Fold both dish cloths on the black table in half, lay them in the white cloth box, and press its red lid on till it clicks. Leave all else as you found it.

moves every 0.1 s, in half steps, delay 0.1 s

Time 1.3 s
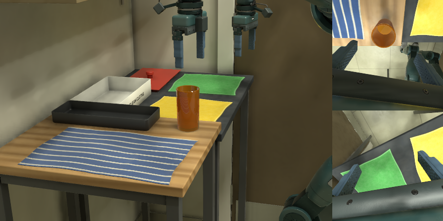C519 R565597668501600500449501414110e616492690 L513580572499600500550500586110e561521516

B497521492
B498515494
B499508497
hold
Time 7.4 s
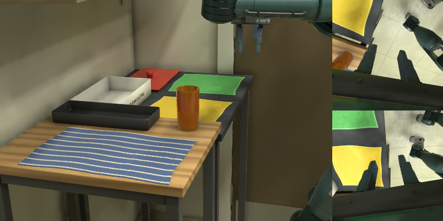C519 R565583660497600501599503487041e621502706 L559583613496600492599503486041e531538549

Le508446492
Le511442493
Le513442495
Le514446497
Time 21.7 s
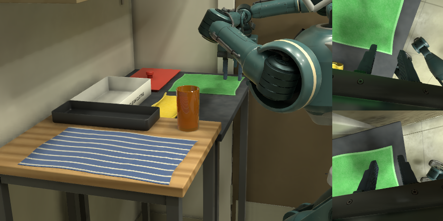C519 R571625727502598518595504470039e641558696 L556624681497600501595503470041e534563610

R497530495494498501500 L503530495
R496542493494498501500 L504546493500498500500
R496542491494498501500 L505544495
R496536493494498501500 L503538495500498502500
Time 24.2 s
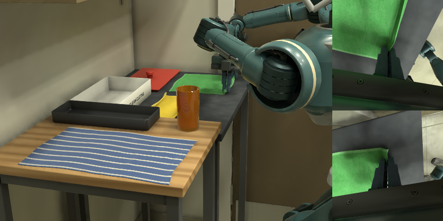C519 R563635727499599515596505472004e634565697 L550634682496600503596505472003e530569610

R445454518512500514500 L446456515510500506500
R433460521512498516500e464488488 L433458521510500508500
R425470523511498518500e457494486 L423468523513500509500
R419480524511498520500 L416480525515500509500
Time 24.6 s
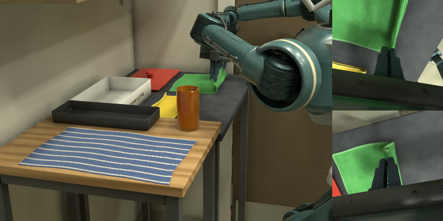C519 R550625731489597523595517474004e628563695 L538624686491599510596511473003e528565607

R416500525512498522500 L414500527515500509500e485506491
R416514527514500521500 L416516527515500509500e486512495
R425524523513500518500 L423526523515500509500
R434526518512498516500 L433530521513500509500
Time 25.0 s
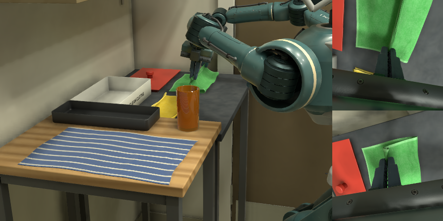C519 R532626737475592531591533477004e617566692 L519625692485597520595520474003e525566606

R447526517512498514500 L447528517510500508500
R458524514509500510500 L460526512508500506500
R469518510506500509500 L469520508
R481512507 L481514505502500501500
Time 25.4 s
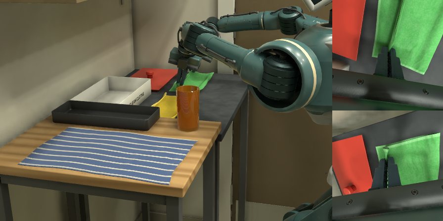C519 R521631740466587537588543480004e608573689 L508631695481594527593526476003e522572605

R493506504 L493506504502500501500
R498502500502500501500
hold
hold
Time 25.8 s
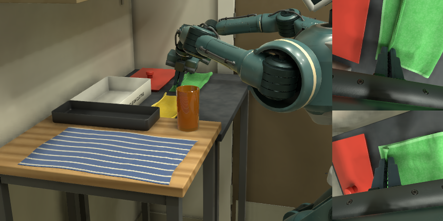C519 R519633740465586538587545481004e606575688 L506632696480594528593527476003e522574606

hold
hold
R500500500500500500496 L500500500500500500510
L500500500500500500503
R498500500500500500506
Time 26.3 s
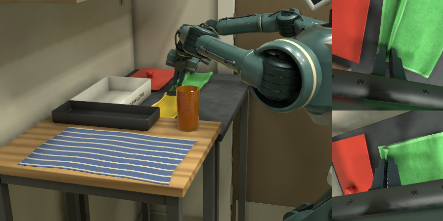C519 R519632740465585538587545481004e606575688 L506632696480594528593527476013e522573606

R494500501500500502500 L496500501
R486500503503500505510 L486500503502500501509
R475498508508500508500 L477500508505500503500
R469494510509500510513 L469494510507500504506
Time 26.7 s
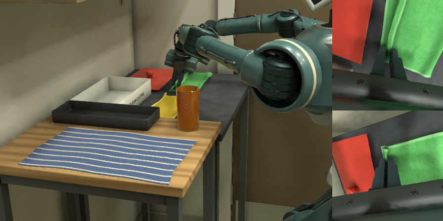C519 R517632741463584540586547482003e605576687 L505632696480593529593528476013e522574606

R469486508509500510500 L469484510507502502500
R479472507506500507509 L479470505505502503507
R496458501502500501500 L498458500502500501500
R517458496496500493505 L516458496498500499505
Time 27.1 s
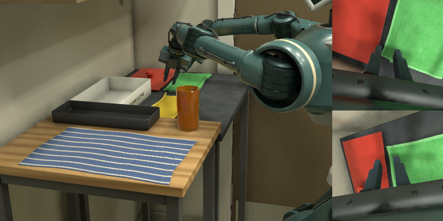C519 R512628743458580544584552484023e602577685 L499628698478592533592531477023e521574605

R537472491490502484500 L534472489492500494500
R549490488488502478504e511474503 L548488484487500491503e511480503
R558502486487502474500e514476505 L557498480485500489500
R562506483485504473503 L561504479485500489504
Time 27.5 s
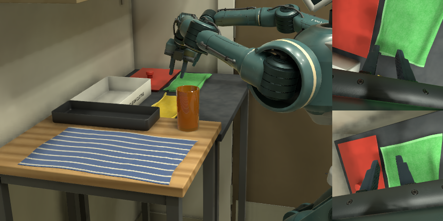C519 R520623740469587539589540480032e604571686 L508622695483595527594524475031e523569605

R564506482485504473500 L561506479483500490500
R562506483485504473504 L559506479483500490503
R560506485485504473500 L557504482485500489500
R549504488488502478500 L546504485487500491500
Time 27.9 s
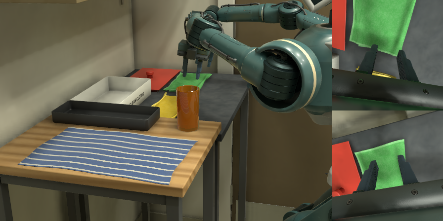C519 R534624737489595529595519474039e607568687 L521623690490598515595514473038e525568607

R535502491492502485500 L534504487490500494500
R521502495496500491500 L519502493495500497500
L507500496
hold
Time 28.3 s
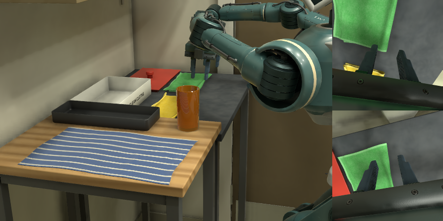C519 R541625735499597524596508473039e609568688 L527624688494599509596509472038e527568608

hold
hold
R494512501502500500500 L497512505501500498500
R487530507507500494500 L492530510502500493500
R482542513510500491500 L487542514506498490500
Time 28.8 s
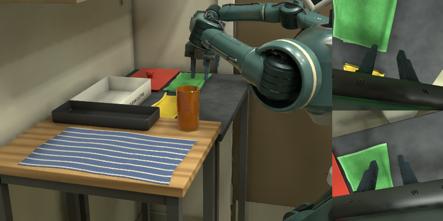C519 R541625735499597525596507473039e608569688 L527624688495599510596508472038e527569608

R481540513510500491500 L485542514506498490500
R486532510507500494500 L488534509505500495500
R493528504503500497500 L495528505503500497500
R499520502 L499518502
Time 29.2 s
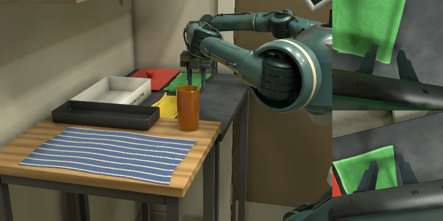C519 R537634738505595531596503473039e599576682 L524633691501599513596503473038e526576608

R500510502 L502510501
R502506501 L504506499
R506506501 L504506499
R512506499 L512506497
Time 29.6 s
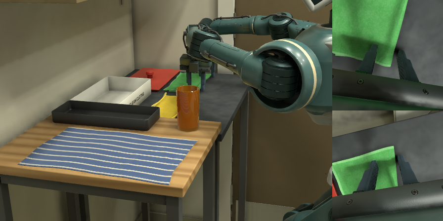C519 R537636738505595532596504473039e598578682 L524635691501599514596503473039e526577608

R521506495 L519506495
R525506494 L523506494
R525506494 L523506494
R519506495 L517506496
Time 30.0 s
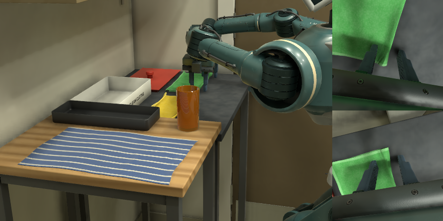C519 R540636737505595532596504473039e604575686 L527635691500599515596504473039e525576608

hold
hold
hold
hold
R500506502500500500491 L500506498500500500491
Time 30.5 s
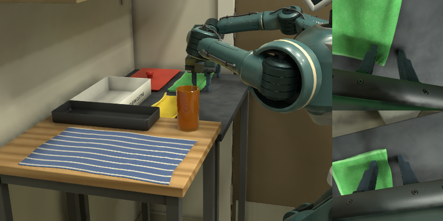C519 R542636736505595532596504473039e607573688 L529635690500599515596504473039e524576607

R497506503500500502500 L496506501500500502500
R493506504500500502485 L492506502499500502483
R491506504 L492506502
R490508502500500498488 L492506502500500498489
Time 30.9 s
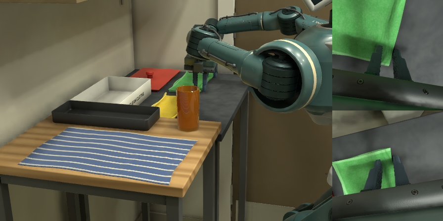C519 R541636737503594533596506473020e607574688 L527635690498599515596506473020e524575607

R488508503 L488508503500500498500
R488508503498500499494 L486508503498500499494
R488508503498500500495 L484506504498500500495
R488508503 L488506503
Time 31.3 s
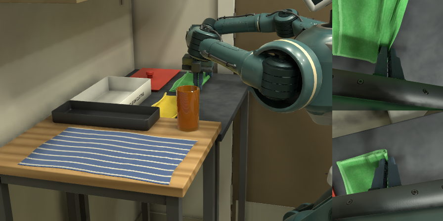C519 R539636737504595532596506473004e603575686 L526635691499599515596505473004e525576608

hold
L494506499
R498508500500500500490
hold
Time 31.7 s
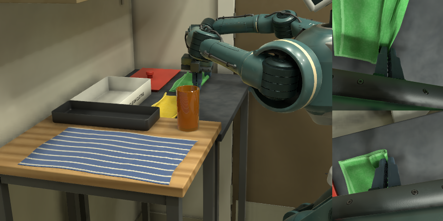C519 R538636738503595532596506473003e602576685 L525635691499599515596505473004e526577608

hold
R496496499 L493496498
R493484496 L490484494500500502500
R492466492500500502500 L489468490
R491450488501500504500 L491452488501498504500
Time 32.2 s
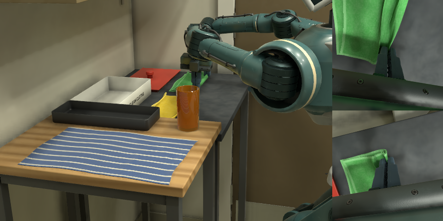C519 R537635737503595532596506473003e601575685 L524634691499599515596505473004e525576607

R490438484501500504500 L490438486501498504500
R489430480501498504500 L487428481501500504500
R487426474501500506500 L484426477501502506500e486448477
R490430469500502508500 L487430474499502506500
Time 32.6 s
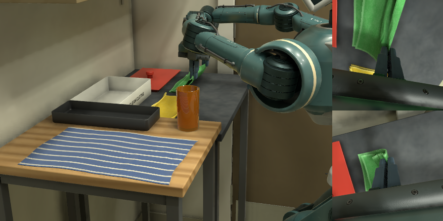C519 R535622734500594533596509474003e603569684 L521621688496599516596508474004e521568604

R497440462498506509500e523454501 L488440468499506506500
R502450450497508511500e532452506 L488450458500510508500
R508462434495512512500 L489462447500514510500
R516472424493516514500 L491472438499518511500
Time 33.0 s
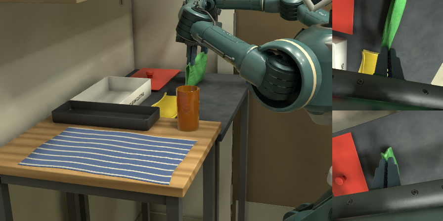C519 R534608725495594532594515470003e608559685 L518607680491598517594514469004e516558596

R521478417491520515500 L492478434499520511500
R524480414490520517500e554470511 L491480432499520511500
R524480414490520517500e547470507 L491482432497522513500
R524482414489520515500e542476504 L491482430497522513500
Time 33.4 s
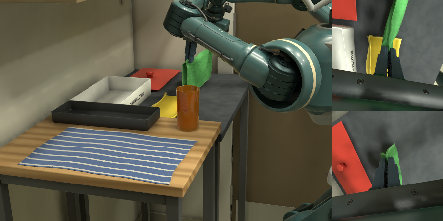C519 R538603707488595528587524457003e620551688 L516602666485597519587522456004e508553583

R522482414489520515500e535480502 L491482430499520511500
R521482419489518515500e533480498 L492482436499520511500
R520484429491516513500e526482498 L494484444499518511500
R517488442492514510500e518486498 L495488454498514509500
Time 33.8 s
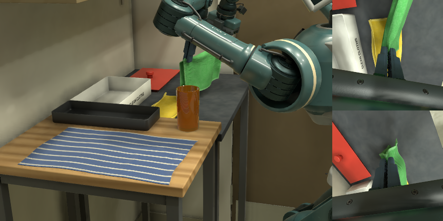C519 R543598689480595524577530443003e628546688 L514598651479595521576530443004e502549569

R511492460494510508500 L494490467497510505500
R506494476497506505500 L497494480499506502500
R503498489 L500498490
L499500496
